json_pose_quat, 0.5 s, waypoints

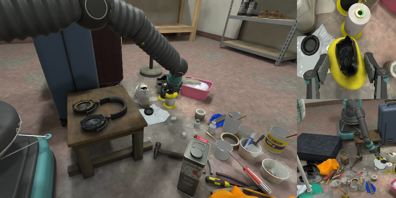R 844 244 170, 25 51 -82, 96 -25 13, 60. Camera 420 -386 585, 36 77 -53, 91 -40 3
{"arm": {"position": [0.844, 0.244, 0.170], "rotation": [0.126, -0.745, -0.598, -0.268], "gripper": 0.060}}

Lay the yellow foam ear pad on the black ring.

{"arm": {"position": [0.773, 0.231, 0.240], "rotation": [0.133, -0.630, -0.735, -0.214]}}
